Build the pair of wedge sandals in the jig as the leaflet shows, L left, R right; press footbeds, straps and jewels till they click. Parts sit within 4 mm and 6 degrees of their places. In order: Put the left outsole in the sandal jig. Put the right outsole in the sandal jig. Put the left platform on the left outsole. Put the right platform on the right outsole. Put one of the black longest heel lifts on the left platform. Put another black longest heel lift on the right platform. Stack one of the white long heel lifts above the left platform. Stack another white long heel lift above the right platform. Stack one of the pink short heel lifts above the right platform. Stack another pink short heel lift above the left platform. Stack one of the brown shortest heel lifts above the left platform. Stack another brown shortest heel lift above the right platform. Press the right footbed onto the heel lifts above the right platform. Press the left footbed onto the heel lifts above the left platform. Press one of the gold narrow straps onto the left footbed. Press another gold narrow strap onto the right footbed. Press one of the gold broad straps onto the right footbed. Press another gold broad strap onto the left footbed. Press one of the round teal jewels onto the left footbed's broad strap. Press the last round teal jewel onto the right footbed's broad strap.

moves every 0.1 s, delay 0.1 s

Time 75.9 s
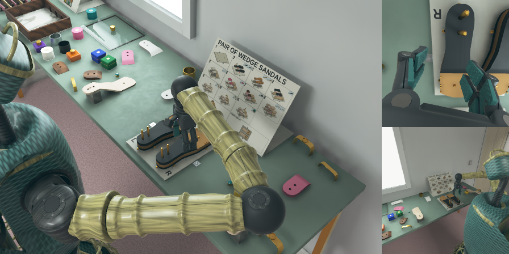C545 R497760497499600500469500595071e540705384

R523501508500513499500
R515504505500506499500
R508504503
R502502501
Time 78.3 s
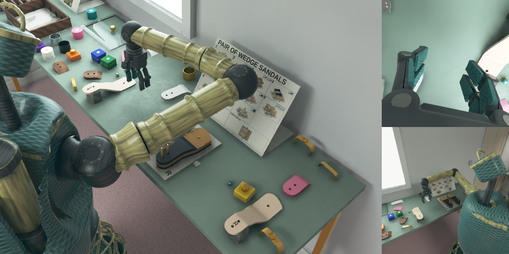C545 R440761583500600500428500569071e539705508

B507500545
R501500499 B505500534
B503500522
R501499499 B502500509
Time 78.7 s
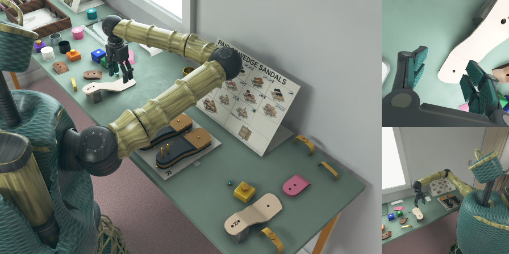C545 R422761593500600500420500560071e528705533

R501499499
hold
hold
hold
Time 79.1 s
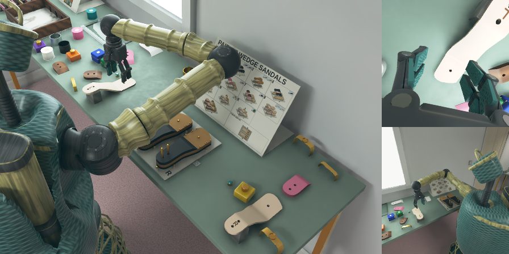C545 R421761594500600500419500559071e527705536

R501500507500501500500 B500500500
R503500515500503500500
R505500527500509500500e494500507
R506500537500516500500e492501510
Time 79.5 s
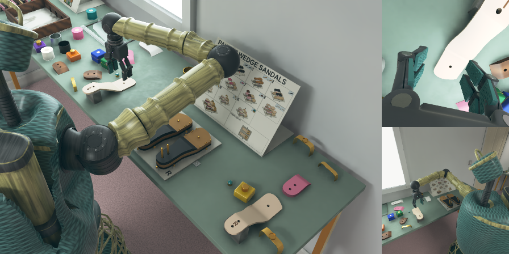C545 R423761601500600500423500564071e526705538

R508500546500524500500e488498513
R509500551501530500503e486499515
R510499551501534500500e484498516
R509500548501535500500e483497516
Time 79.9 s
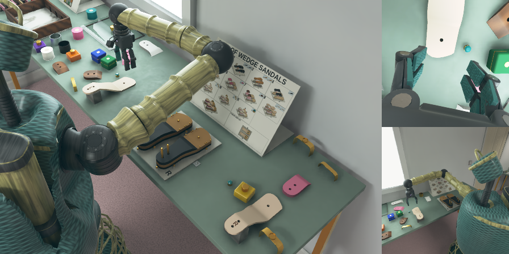C545 R427761622500600499457500590074e520704544

R508500546501536499500e483498516
R508500545501535499500e482498516
R508500545501535500500e481497516
R508499545501535500500e480497516
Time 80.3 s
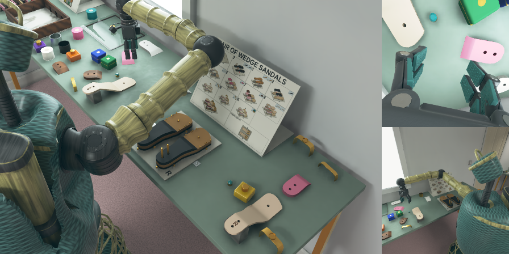C545 R431761642500600499509501600074e512703552

R509500547501535499500e477498518
R509501549501535499503e474500520
R509501552501533500500e470502522
R510501553501529500500e466503523
